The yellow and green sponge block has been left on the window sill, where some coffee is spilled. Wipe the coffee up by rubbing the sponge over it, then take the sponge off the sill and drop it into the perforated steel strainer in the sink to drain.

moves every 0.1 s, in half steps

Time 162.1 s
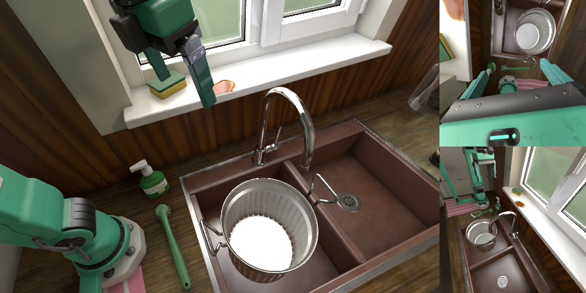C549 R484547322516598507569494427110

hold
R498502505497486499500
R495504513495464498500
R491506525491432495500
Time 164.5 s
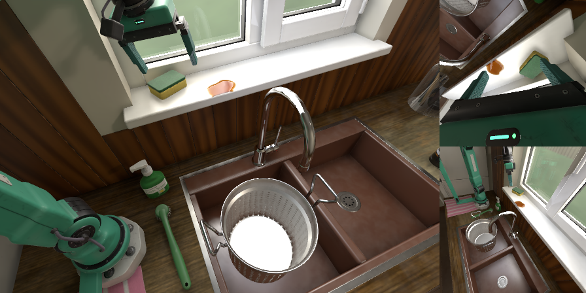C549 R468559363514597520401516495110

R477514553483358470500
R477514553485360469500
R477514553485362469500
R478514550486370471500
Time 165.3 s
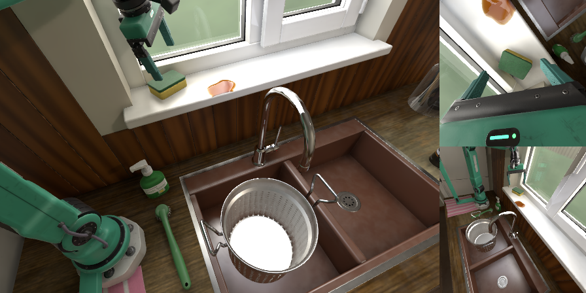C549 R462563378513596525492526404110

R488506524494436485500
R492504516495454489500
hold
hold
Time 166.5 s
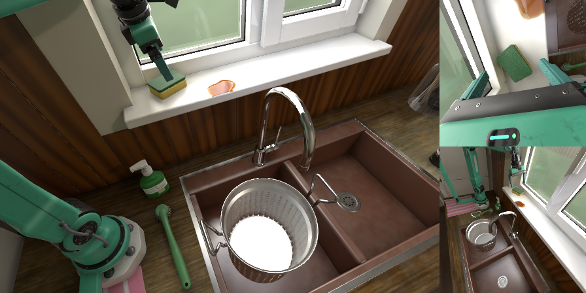C549 R459567381513595528539521410098

R491530504498454486500
R491532504498454486500
R491536504498454486500
R491546504496458486500
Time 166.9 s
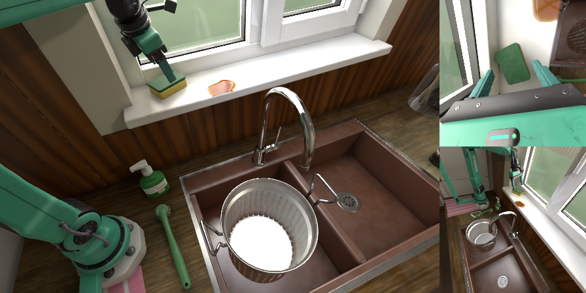C549 R458572382514595530559516421083

R493556503497462488500
R493562503499474492500
R494560502
R496544502
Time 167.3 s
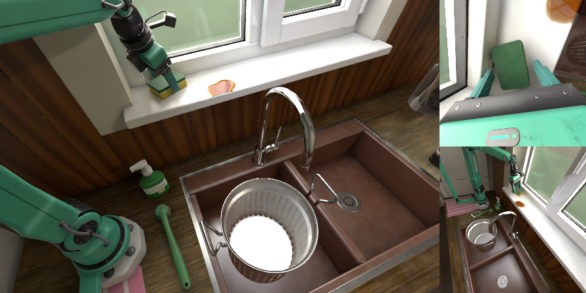C549 R457581382514594531572512432083

R498526501500500500460
R500512500500500500460
R500506500500500500460
R500504500500500500468
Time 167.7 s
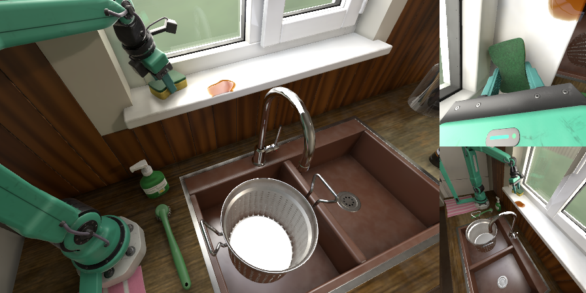C549 R457584382514594531572512432049

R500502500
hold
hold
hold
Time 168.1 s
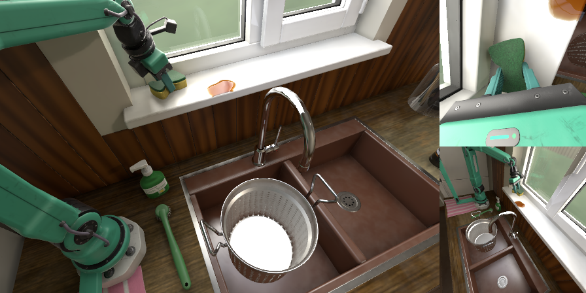C549 R457584382514594531572512432039

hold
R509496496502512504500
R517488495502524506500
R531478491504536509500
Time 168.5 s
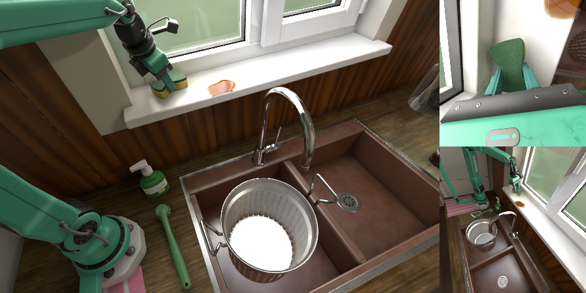C549 R457583382514594531569513429039

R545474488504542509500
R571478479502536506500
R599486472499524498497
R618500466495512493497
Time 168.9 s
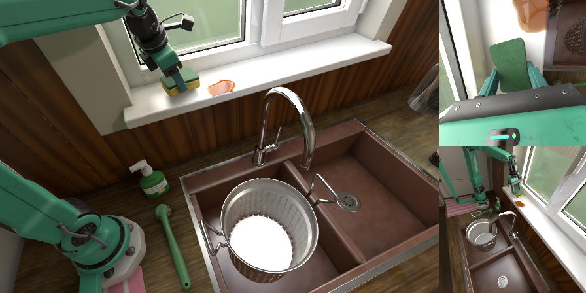C549 R469580379517594529553516416059

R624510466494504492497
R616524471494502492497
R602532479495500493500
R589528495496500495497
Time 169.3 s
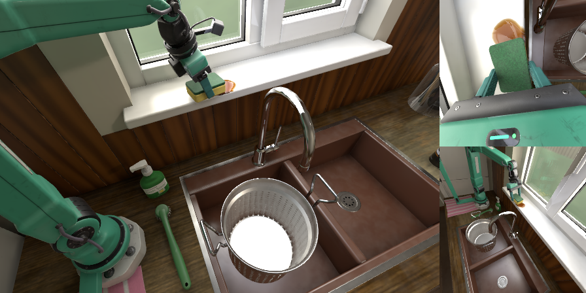C549 R486583375521594526552511415065

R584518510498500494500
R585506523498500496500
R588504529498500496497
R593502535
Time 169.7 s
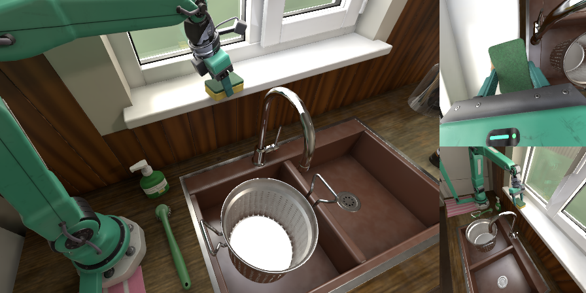C549 R498584378523594525552509415061

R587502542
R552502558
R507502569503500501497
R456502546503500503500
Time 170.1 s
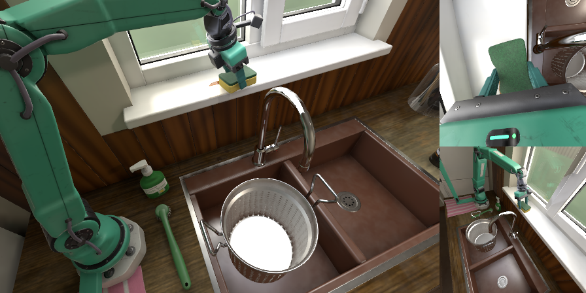C549 R507585387523594525552509415057

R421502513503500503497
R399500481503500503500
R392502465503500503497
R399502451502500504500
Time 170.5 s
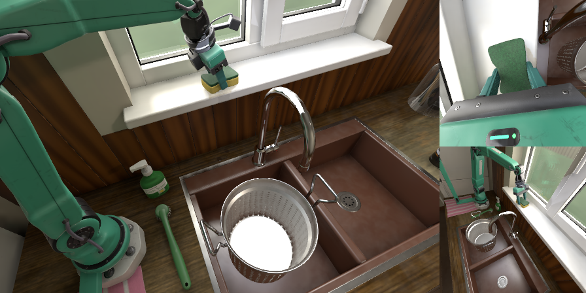C549 R492584385521594527552512416053

R417502441501500502497
R464502439498500501500
R515502446497500497497
R562502472494500496500
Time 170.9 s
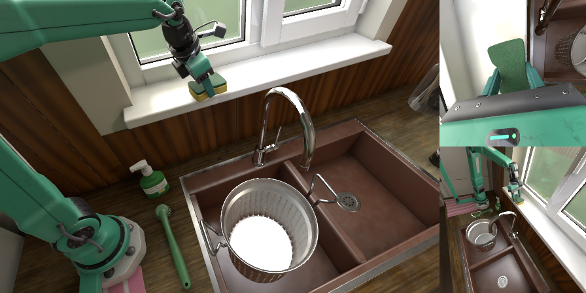C549 R487585376522594526552512416050

R591502501494500496497
R606502525
R609502539497500497500
R592502555
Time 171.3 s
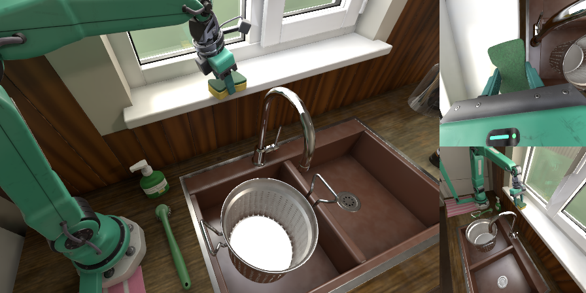C549 R502585380523594524553509415049

R562502565
R511502558503500501500
R460500540503500503500
R423500513505500502500
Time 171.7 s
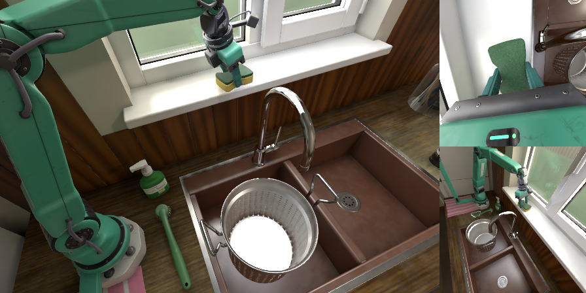C549 R503585388522594525552510415049

R403500486503500503500
R394502468503500503500
R391502461504500505500
R388502460
